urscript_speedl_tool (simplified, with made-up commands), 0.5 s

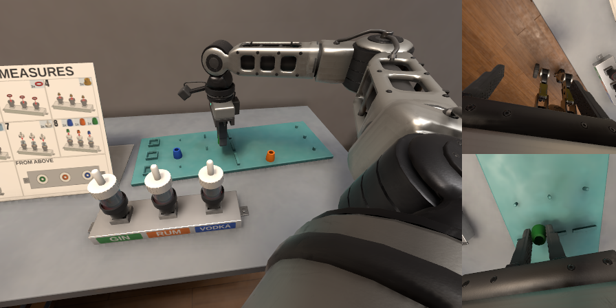R -25 334 457, 0 100 0, -21 0 98, 23. L -473 105 10, 0 100 0, 68 0 74, 110. Base. Head -47 41. Camera 1284, 0 65 76, 100 0 0

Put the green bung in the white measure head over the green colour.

right: speedl(in_tool([0.206, -0.154, -0.134, 0.00, 0.00, 0.00]), a=5)
right: rq_move(208)
left: speedl(in_tool([0.000, 0.000, 0.000, 0.00, 0.00, 0.00]), a=5)
left: rq_move(0)
set_base([0.000, 0.000, 0.000])
set_head([0.00, 0.00])
